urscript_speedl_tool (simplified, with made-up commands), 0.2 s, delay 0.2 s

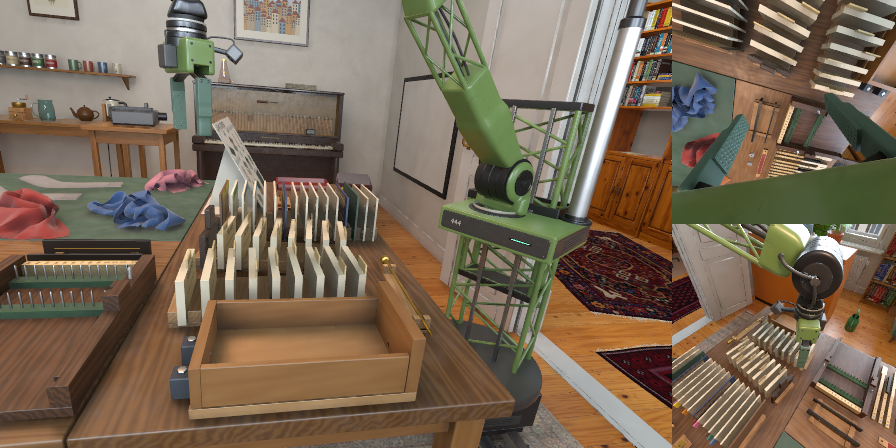R -260 58 692, 0 100 0, 66 0 -75, 104. Base. Camera 346, 2 31 95, 100 -7 0

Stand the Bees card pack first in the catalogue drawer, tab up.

speedl(in_tool([0.000, 0.000, 0.000, 0.00, 0.00, 0.00]), a=5)
rq_move(0)
set_base([0.004, 0.006, -0.01])
